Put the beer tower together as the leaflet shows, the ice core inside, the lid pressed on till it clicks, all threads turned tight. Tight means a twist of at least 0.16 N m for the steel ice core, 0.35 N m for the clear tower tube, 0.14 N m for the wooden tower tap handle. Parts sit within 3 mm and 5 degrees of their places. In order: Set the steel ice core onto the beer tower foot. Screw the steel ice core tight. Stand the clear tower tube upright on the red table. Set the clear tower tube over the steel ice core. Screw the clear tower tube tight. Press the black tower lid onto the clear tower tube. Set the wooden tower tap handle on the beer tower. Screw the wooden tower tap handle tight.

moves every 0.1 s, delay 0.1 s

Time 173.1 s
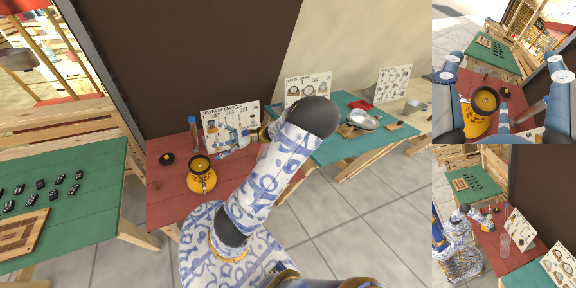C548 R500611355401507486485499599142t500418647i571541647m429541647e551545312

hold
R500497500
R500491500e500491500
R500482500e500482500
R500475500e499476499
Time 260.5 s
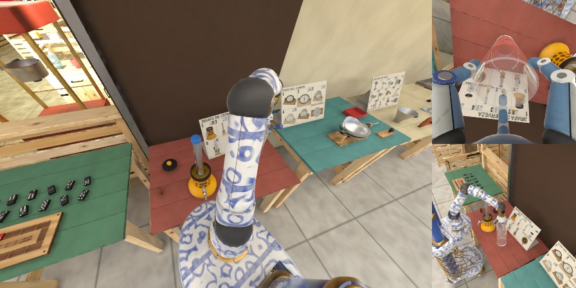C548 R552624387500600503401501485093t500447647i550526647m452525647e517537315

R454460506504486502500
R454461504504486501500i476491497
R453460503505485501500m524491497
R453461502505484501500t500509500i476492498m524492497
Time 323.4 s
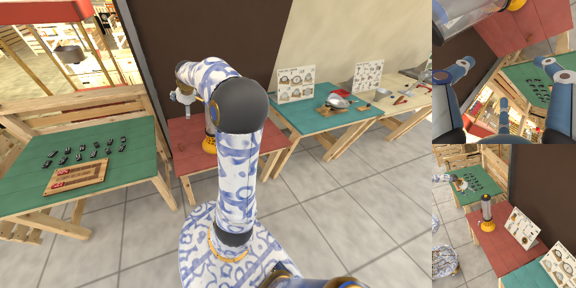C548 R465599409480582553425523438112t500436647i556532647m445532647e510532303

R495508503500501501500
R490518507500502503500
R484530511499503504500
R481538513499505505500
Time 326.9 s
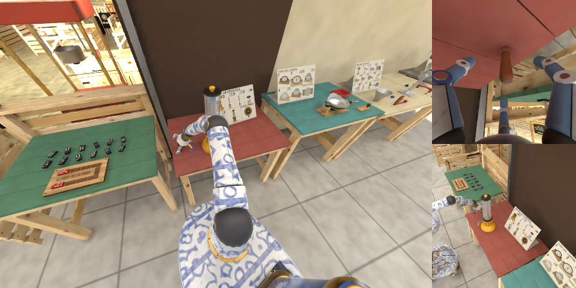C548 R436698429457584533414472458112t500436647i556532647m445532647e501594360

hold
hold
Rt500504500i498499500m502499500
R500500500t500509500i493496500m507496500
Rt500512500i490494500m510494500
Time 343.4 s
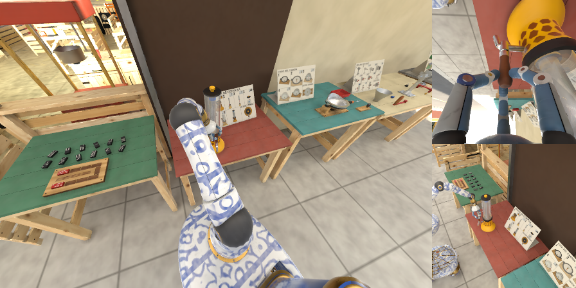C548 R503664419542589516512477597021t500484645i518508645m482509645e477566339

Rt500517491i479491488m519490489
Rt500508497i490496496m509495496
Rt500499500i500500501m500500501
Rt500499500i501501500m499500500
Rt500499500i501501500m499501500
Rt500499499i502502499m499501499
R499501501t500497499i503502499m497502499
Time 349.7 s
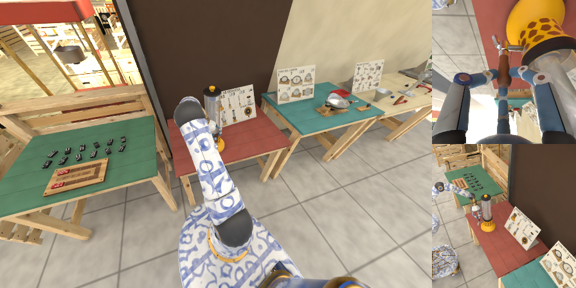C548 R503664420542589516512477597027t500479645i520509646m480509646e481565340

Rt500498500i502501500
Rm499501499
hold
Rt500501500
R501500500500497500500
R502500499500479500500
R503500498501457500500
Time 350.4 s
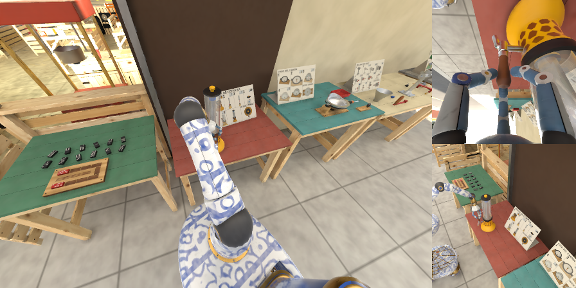C548 R503665420542589518507478597029t500479645i521509646m479510645e482563339

R504499497501444500500t500500499
R504499498501441500500
R504500499500441500500
R504500499500442500500t500498501i501502500m499502501
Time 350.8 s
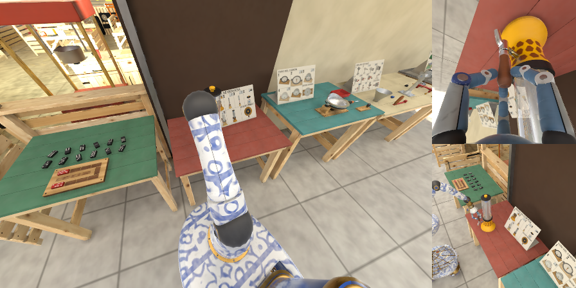C548 R503665419517589541436478574029t500479644i521509646m479510645e500551335

R505499501500445501500t500497502i501503501m498502501
R504498502500448502500t500496502m498502501
R504498503500448502500i501502501m498502501e601533503
R504498504500448502500t500497501
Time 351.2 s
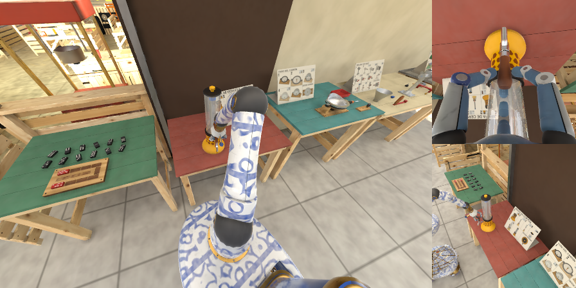C548 R503665419484590541403479508034t500475646i522512646m478512646e537557337

R503498504500446502500i501501500
R504498505500445503500
R503499505500443503500
R502501504499442502500
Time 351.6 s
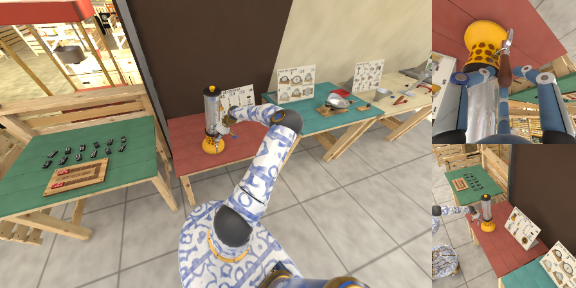C548 R503664420460590517425478437038t500473647i523513647m477513647e559581342

R500502502499459502500
R499502500499482501500
hold
hold
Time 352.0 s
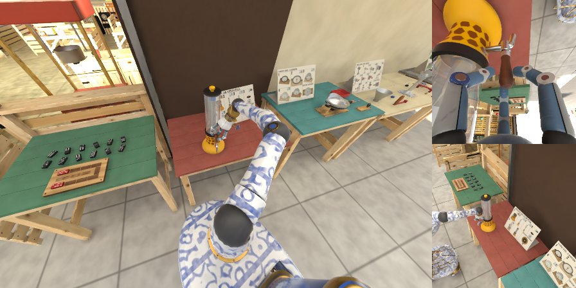C548 R504665420455589496463477410038t500473647i523513646m477513647e556591348

R500500500t500502500i499500500m501499500
Rt500507500i494497500m506496500
Rm505497500
Rt500507497i491495496m510495496
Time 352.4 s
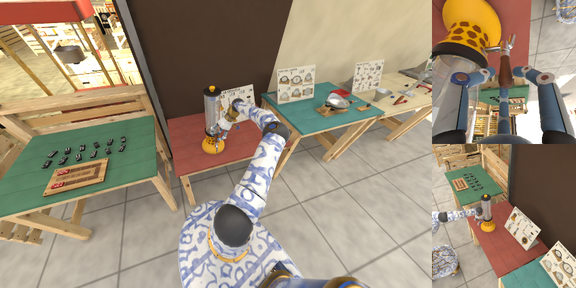C548 R504665420455589496462477410031t500477647i521512647m479512647e556591348

Rt500502500i498499500m501500500
Rt500501500i497498499m503498499
Rt500508497i487493494m513493494
Rt500516492i477487487m523487487
Rt500518490i474485483m527485483
hold
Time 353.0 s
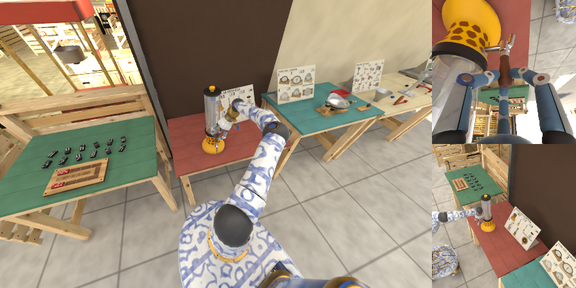C548 R504665420455589496462477410021t500484644i517509646m482509646e556591348

R501499500500502500500
R501499499500519500500
R501499498500542500500
R500499497500555500500
R499499497500559500500
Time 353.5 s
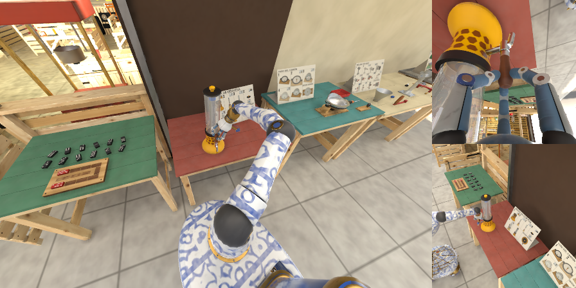C548 R503665420457589513431477431021t500484644i518509646m483510646e559578341

R498500497500557500500
R498501497500554500500
R497501498499552500500t500516492i474488484m524486484
R497500499499550499500
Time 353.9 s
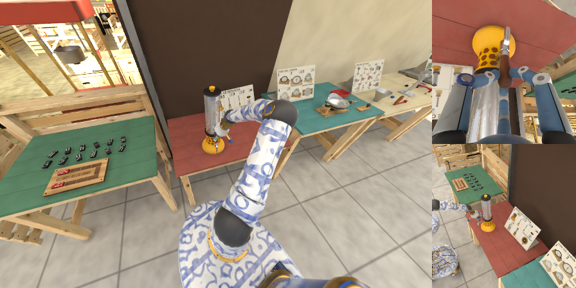C548 R503665420479589540403477501021t500484644i518509645m483509646e534555337

R496500500499551499500e404482496
R496499501500554499500e410497496
R496499502500556499500e419509498
R496499503500558499500e432520503
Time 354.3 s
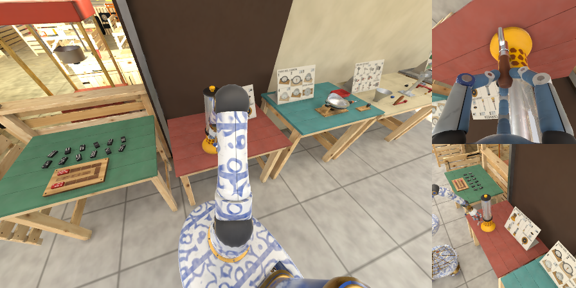C548 R503665419511590543429477567021t500483645i518509646m483509646e499552335

R496499503499560499500e446529510
R496500504499560498500e461536517
R497500503499545498500e476531516
R498500502500522499500i473490484m524488485
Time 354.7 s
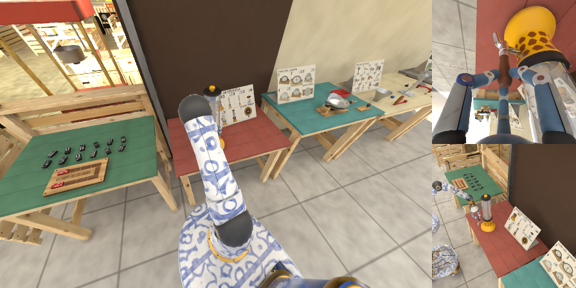C548 R503664419540589520501478598021t500483645i518508645m483508646e483564340

hold
hold
Rt500513493i481492490m517491490
Rt500504499i494498498m505497498
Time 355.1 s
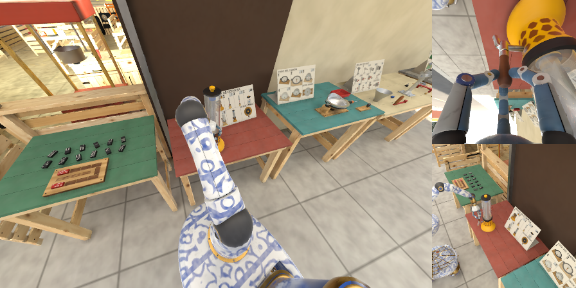C548 R503664420542589516512477597025t500480646i519508646m481509646e482565341

Rt500499500i501500500m499500500
Rt500499500i501501500m499501500
Rt500499500i501501500m499501500
Rt500499500i502502500m499501500
Rt500496500i504503500m496503500
Rt500494500i503503500
Rt500494500i502503500m497503500
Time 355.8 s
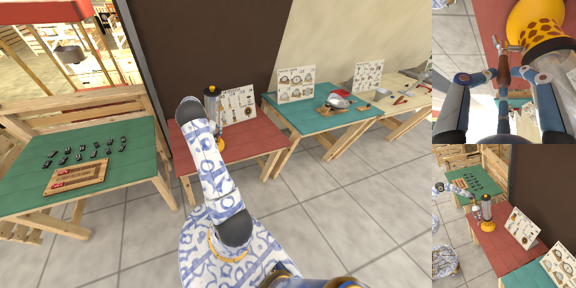C548 R503664420542589516511477597033t500476646i522511646m478511646e482565341

Rt500497500
R500500499500495500500
R502500499500474500500
R503499498501453500500
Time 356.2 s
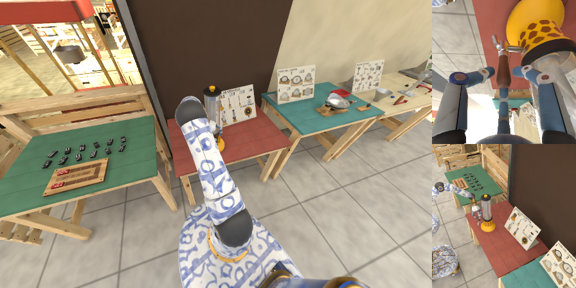C548 R503665420540589522497478597037t500473646i523513646m477513646e484562339

R504498497501443500500
R504499498501440500500
R504500499500442500500i500501500
R504500499500445500500
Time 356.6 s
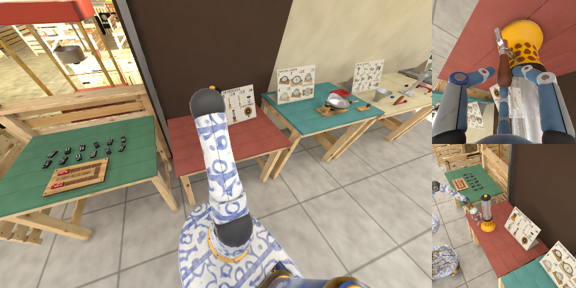C548 R503665419511589543426479564037t500473646i523513646m477513646e502551335

R504499500500447501500
R504499502500449502500
R504499503500449502500e599536504
R504498504500448502500
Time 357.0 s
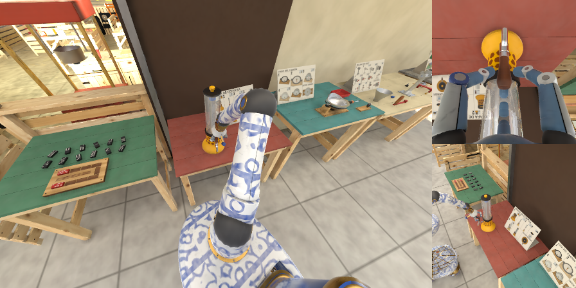C548 R503666419480590538402479497038t500473646i523514646m477513646e539558337

R504497505500446503500
R504498505500443503500
R503500505500442502500
R501501504500444502500
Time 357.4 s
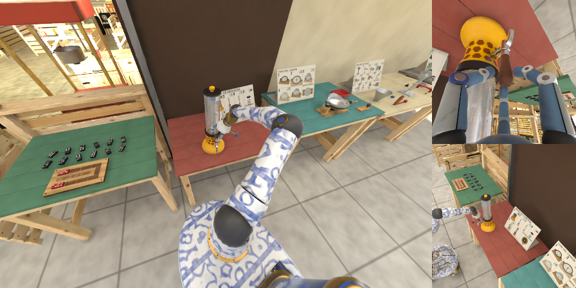C548 R503665420458590512434478428038t500473646i523514646m477513646e559583342

R500501502499461502500
R500502500499483501500
hold
hold
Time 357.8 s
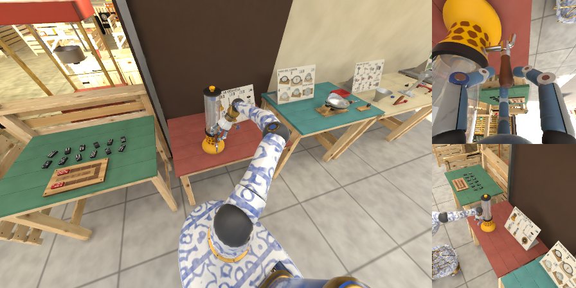C548 R504665421455589496463477410038t500473646i523514646m477513646e556592348

Rt500501500m501500500
Rt500507500i494497500m506497500
Rt500511500i491495500m509495500
Rt500503500i497498500m502499500
Rt500505497i492495496m509495495
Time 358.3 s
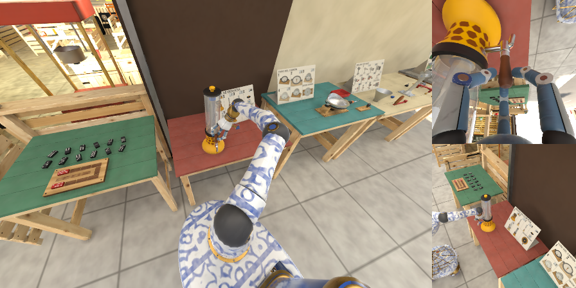C548 R504665420455589496462477410026t500481646i519511647m481511647e556592348

Rt500510494i483490490m518490489
Rt500517490i476486484m526485483
R501499500t500515492
R501499500500503500500t500514493m524487485
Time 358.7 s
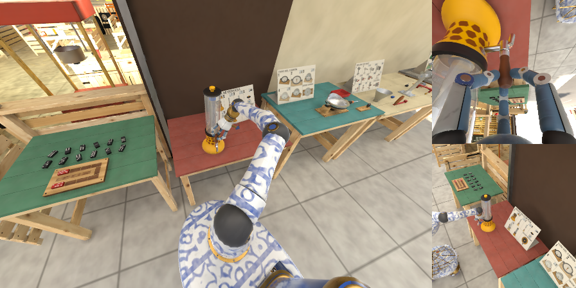C548 R503665420455589495462476410022t500484644i518510645m483509645e556592348

R501499499500522500500i477488486
R502499498500544500500
R501498497500556500500
R500499497500559500500
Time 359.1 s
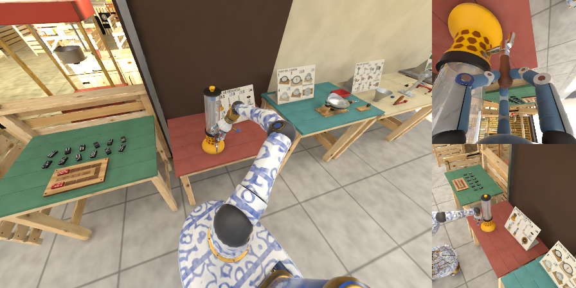C548 R503665420457589513431477432021t500484644i518510645m483509645e559579341

R499500497500557500500
R498500497499554500500
R498500498499552500500
R497500499499550499500
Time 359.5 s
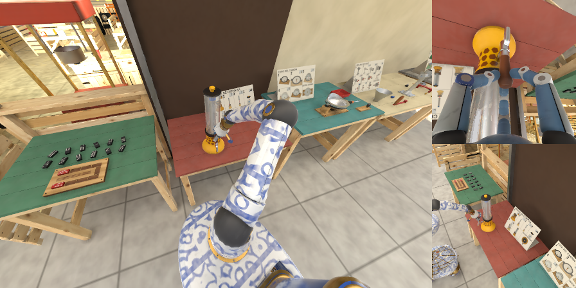C548 R503665420479589540403477502021t500484644i518510645m483509645e534555337

R497499500500551499500
R496499501500552499500e410497496
R496499502500555499500
R496499502499558499500i475490486
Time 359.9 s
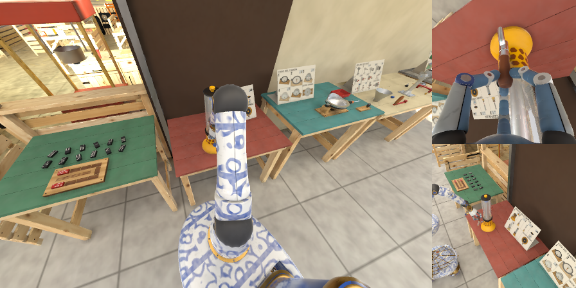C548 R503665419511590543429477567021t500483644i519509645m484509645e499552335

R496499503499560499500
R496499503499560499500m521488486
R497500503500545499500
R498500502500521499500
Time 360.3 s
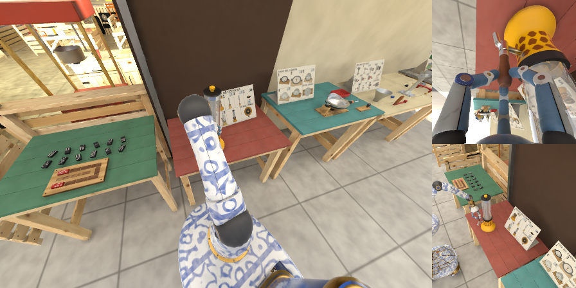C548 R503665419540590520502478597021t500482644i519508645m484508645e483564340

R499500501500506499500
hold
Ri477491487m521490487
Rt500508497i488497495m511495495
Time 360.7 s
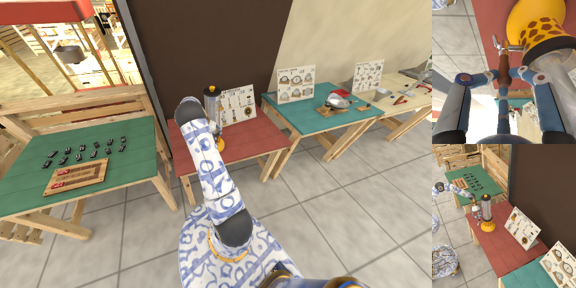C548 R503665420543589516512477597022t500482644i518507645m484508645e481565341

Rt500499500i500500501m501500500
Ri501500500m499500500
R499500500t500499500i501501500m499501500
Rt500499499i501502499m499501499
Rt500499499i502502499m498502499
Rt500499499
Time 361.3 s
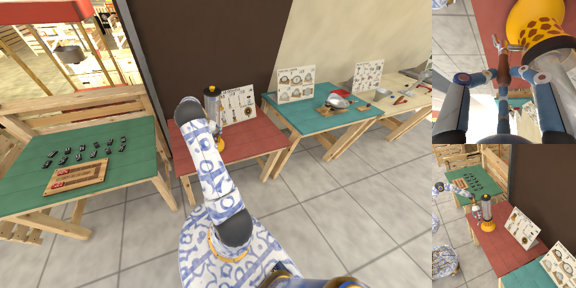C548 R503664420543589516512477597027t500478645i520509645m481509645e481565340

Rt500499500i501500500m499501500
R501500499500485500500
R503500499500462500500t500498501i501502501m498502501
R504499497500446500500t500497501m498502501
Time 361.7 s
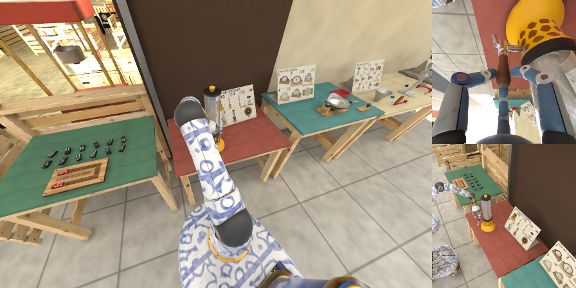C548 R503665420540589522497477597030t500477645i522509645m480510645e484560338

R504499497500441500500t500498501m498502501
R503500498500440500500t500498501i501502501m498501501
R504500499500442501500t500498501i501502501m498501501
R504500500500445501500
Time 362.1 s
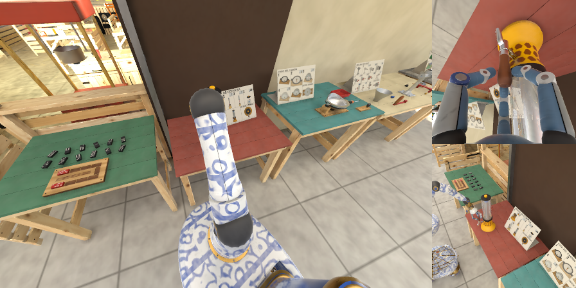C548 R503665419511590543426479563035t500475646i523512646m478512646e506551335

R505500501501448501500m499501500
R504499502500449502500
R504498504500448502500
R504497505500447503500
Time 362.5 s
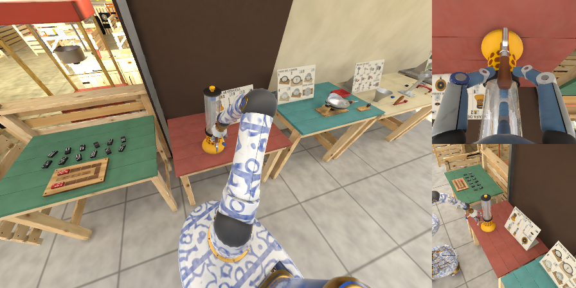C548 R503666419479590538402479496038t500473646i523513646m477513646e544561337

R503498505500444503500e559566511
R503499505500442503500e531565518
R501500504500440502500e505562527
R501501502500453502500
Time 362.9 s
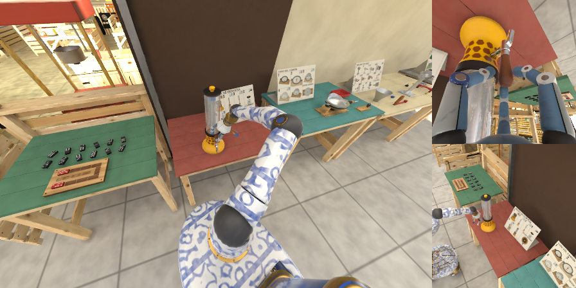C548 R503665421457590510436478427038t500473646i523513646m477513646e559586344

R500502500499476501500
hold
hold
hold
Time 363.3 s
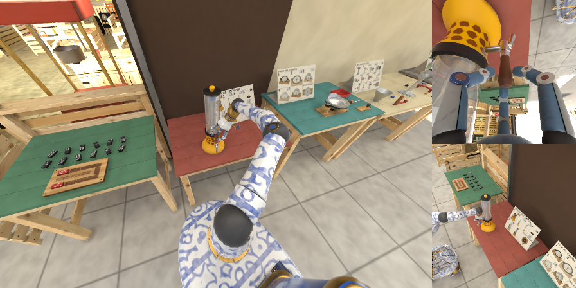C548 R504665420455589496462477410038t500473646i523513646m477513646e556591348

Rt500505500i495498500m504498500
Rt500511500i491495500m509495500
Rt500503499i496498499m504498499
Rt500509496i487493494m513493494
Rt500514493i479488488m521488488
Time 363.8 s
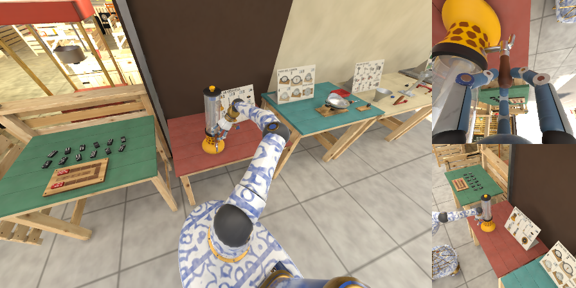C548 R504665420455589496462477410026t500480646i519511647m481511647e556592348

Rt500518491i475486484m526485484
Ri475486484
hold
R501499500500513500500
R501499499500535500500
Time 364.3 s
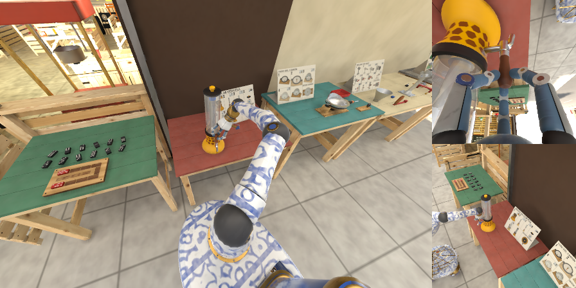C548 R504665420455589496461476411021t500484644i517509646m483510645e557590347

R501499497500553500500
R500499497500559500500
R499499497500558500500
R498500497500555500500
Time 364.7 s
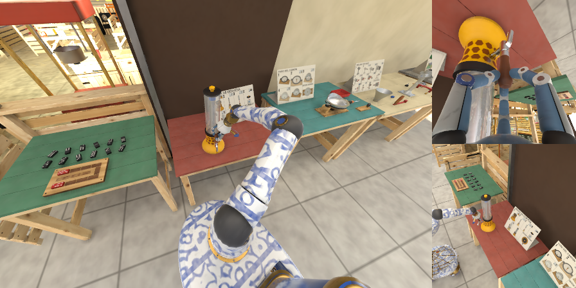C548 R503665420464590527412477459021t500484644i518509646m483510645e553568338

R498500498500553500500
R498500499499550499500
R497500500499551499500
R497499501500552499500e407491496
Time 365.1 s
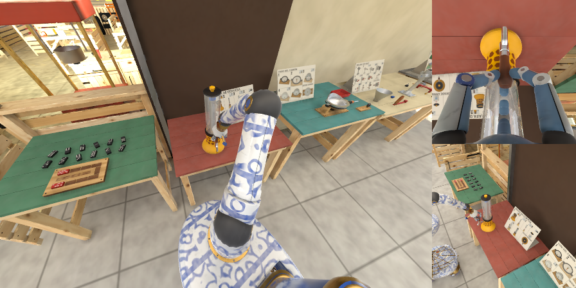C548 R503665419491590543407477529021t500484644i518509645m483510645e518551336

R496499501500554499500i474488484m524486485
R497499502500556499500
R497499503499558499500
R497499503499560499500
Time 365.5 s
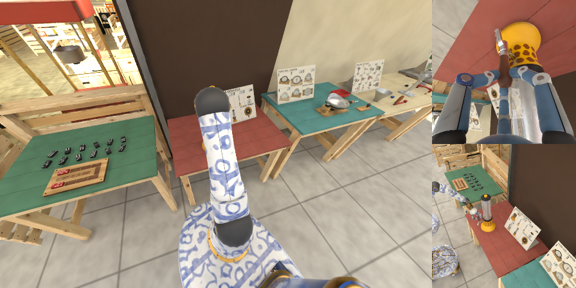C548 R503665419525590537455477586021t500483644i518508646m484509645e490556336

R497500503499553498500i473490484m522488486
R498500502500532498500
hold
hold
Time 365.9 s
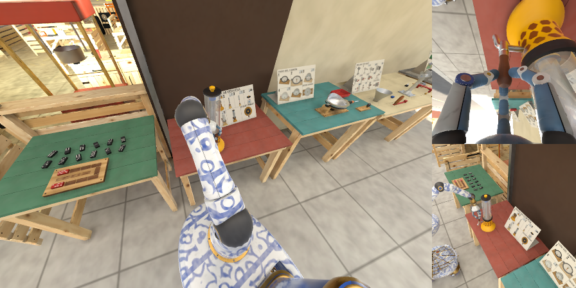C548 R503665419542589516512477597021t500482645i518507645m484509645e482565340

Rt500516492i477490486m520489487
Rt500507497i488496495m510495495
Rt500499500i500500501m500500501
Rt500499500i501501500m499501500
Rt500499500i501501500m499501500
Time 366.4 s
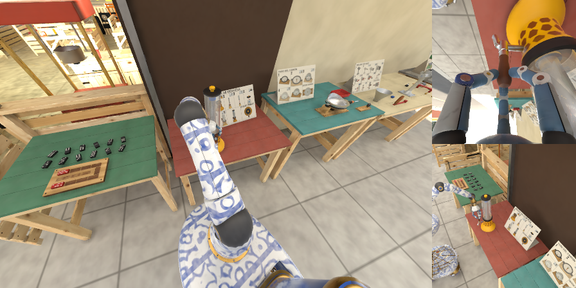C548 R503664420543589516512477597025t500480645i519507646m482509646e481565340

Rt500499499i501502499m499501499
Rt500498499i503502499m497502499
Rt500498500
Rt500498500i502501500m498501500
Rt500498501i501502501m498502501
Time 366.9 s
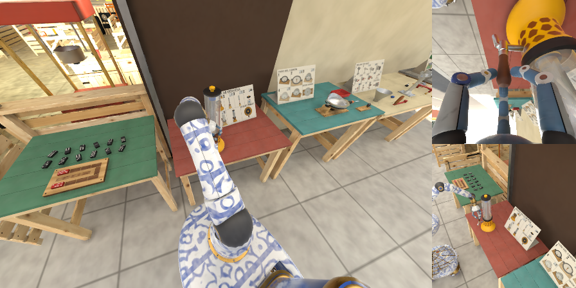C548 R503665420543589516511477597032t500477645i522510645m479511645e481565341

Rt500497501i501502501m498502501
R501500499500483500500i501503501m498502501
R503500498500460500500t500498501
R504499497500445500500
R504499497501441500500
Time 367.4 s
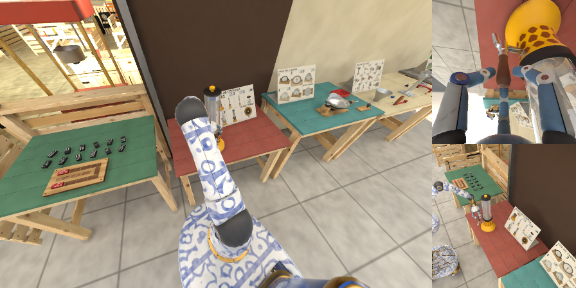C548 R503665420534589530476478594037t500474646i523513646m477513646e488557336

R503500499500442501500t500499500
R504500499500442501500
R505499500500444501500
R504499501500448501500
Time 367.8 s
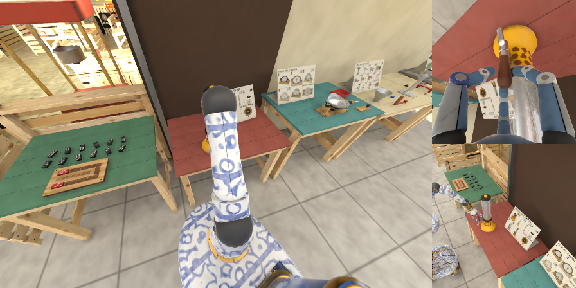C548 R503666419501590544414479546038t500473646i523513646m477513646e517551336

R504499503500449501500
R504498504500448502500e594547503
R504497504500446503500
R503498504500444503500
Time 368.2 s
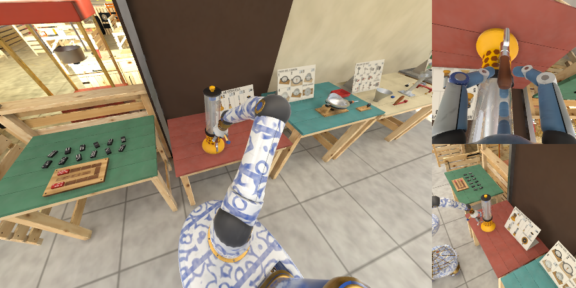C548 R503665420471590532405479475038t500473646i523513646m477513646e552567338

R503499505500443503500
R502501505500441502500
R500502503500455502500
R499502500499478501500
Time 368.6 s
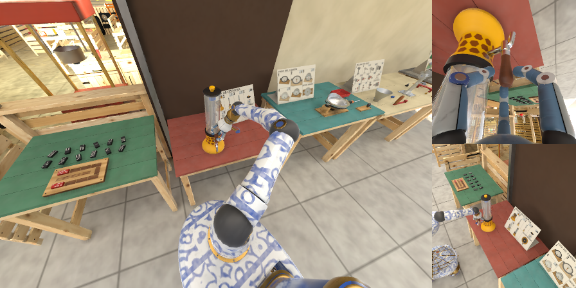C548 R504665421455590501453478415038t500473646i523513646m477513646e557590347

hold
R501500499
hold
Rt500506500i495498500m505497500
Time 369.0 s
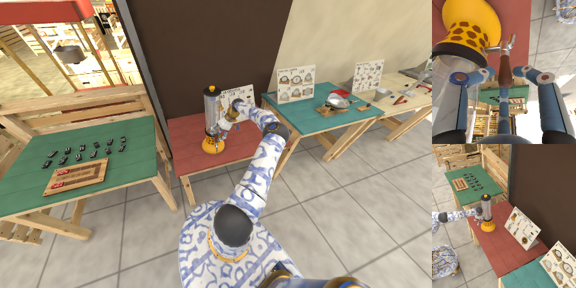C548 R504665420455589496462477410038t500473646i523513646m477513646e556592348

Rt500511500i490495500m509495500
Rt500503499i495498498m505497498
Rt500508496i488493494m513493494
Rt500513492i480488487m521488487
